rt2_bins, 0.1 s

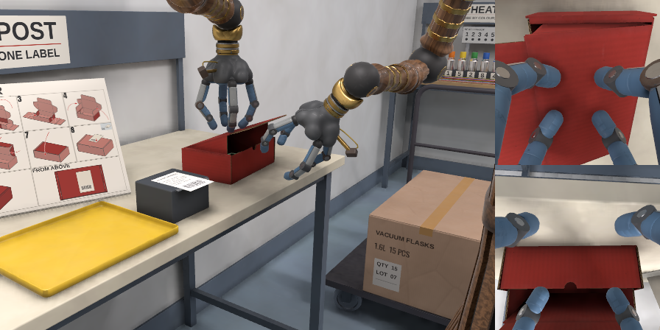R 478 -7 916, 66 3 -75, 51 72 47, 111, tips 0 -66 179, 64 0 179, 0 65 179, -64 0 179. L 640 28 993, 0 1 -100, 69 73 1, 56, tips 0 38 179, 38 0 179, 0 -38 179, -38 0 179. Base. Camera -103 1083 1264, 52 -80 -29, -84 -54 0

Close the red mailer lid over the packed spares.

0 123 127 135 128 134 127 72 128 125 128 131 128 128 128 131 128 125 128 128 127 128 124 128 128 128 181 128 128 128 128 128 128 128 128 128 128 128 128 128 128 128
